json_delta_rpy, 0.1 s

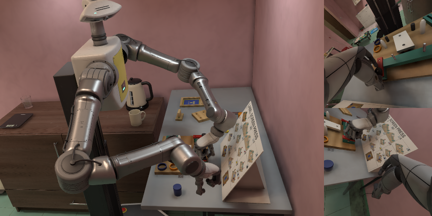R 465 -441 151, 0 0 -100, 74 67 0, 17, tips 16 27 122, 17 75 123, 7 47 80, -11 43 71. L 479 -130 58, 0 1 -100, 97 24 0, 18, tips 16 -27 122, 17 -75 123, 7 -48 73, -11 -44 66. Base. Camera 400 -1259 922, -7 89 -45, 99 3 -11

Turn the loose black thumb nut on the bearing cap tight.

{"left": {"grip": 0.17, "middle": {"middle_x": 0.0, "middle_y": 0.7, "middle_z": 2.1}, "ring": {"ring_x": 0.0, "ring_y": -0.3, "ring_z": 1.1}}}
